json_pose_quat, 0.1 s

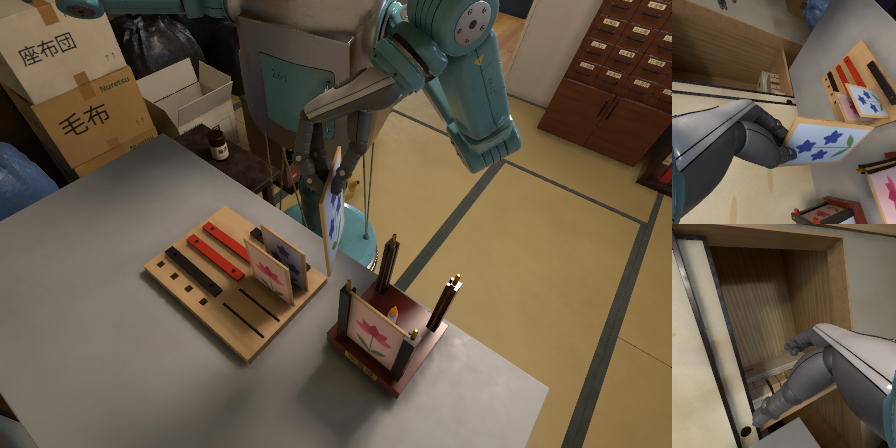R 525 -292 480, 85 26 -45, 44 -83 36, 96, tips 15 -12 123, 21 106 124, 4 106 125. L 562 290 364, 50 15 -85, -28 96 0, 0, tips 15 -39 124, 25 -52 126, 6 -54 125. Base. Camera 868 434 690, -59 -26 -77, -43 90 3
{"right": {"position": [0.525, -0.292, 0.480], "rotation": [0.031, 0.800, 0.293, 0.523], "gripper": 0.096, "thumb": [0.015, -0.012, 0.123], "index": [0.021, 0.106, 0.124], "middle": [0.004, 0.106, 0.125]}, "left": {"position": [0.562, 0.290, 0.364], "rotation": [0.268, -0.137, 0.953, 0.038], "gripper": 0.000, "thumb": [0.015, -0.039, 0.124], "index": [0.025, -0.052, 0.126], "middle": [0.006, -0.054, 0.125]}, "base": [0.000, 0.000, 0.000]}

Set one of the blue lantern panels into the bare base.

{"left": {"position": [0.555, 0.308, 0.363], "rotation": [0.270, -0.061, 0.961, 0.017], "thumb": [0.017, -0.057, 0.118], "index": [0.022, -0.042, 0.122], "middle": [0.006, -0.048, 0.121]}}
